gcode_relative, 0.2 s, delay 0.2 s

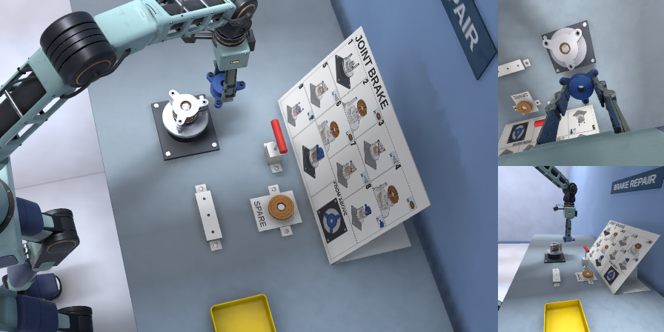R 574 187 970, 0 0 -100, 0 100 0, 53. Base. Camera 278 -641 2384, 19 39 -90, 96 -25 9

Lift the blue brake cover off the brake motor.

G91 G1 X13.0 Y2.1 Z-38.4 A0.0 B0.0 C0.0 S41.5
